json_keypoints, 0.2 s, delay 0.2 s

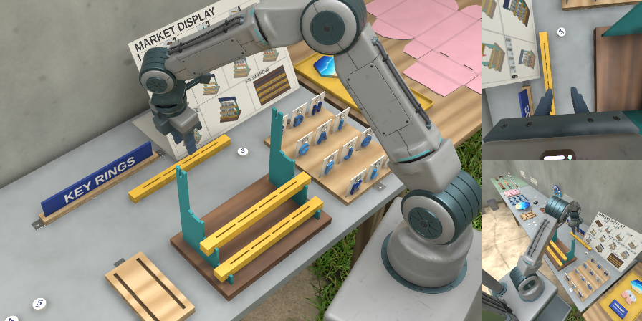R 606 39 932, -6 -19 -98, -97 26 1, 36. Base. Camera -35 821 1895, 38 -59 -71, -84 -54 0
{"arm": {"points": [612.9, 61.5, 1050.1, 633.0, 31.9, 932.2, 579.4, 46.5, 932.5]}, "base": [0.0, 0.0, 0.000]}

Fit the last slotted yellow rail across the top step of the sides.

{"arm": {"points": [659.0, 59.9, 982.2, 676.9, 22.9, 866.1, 623.4, 37.6, 866.5]}}
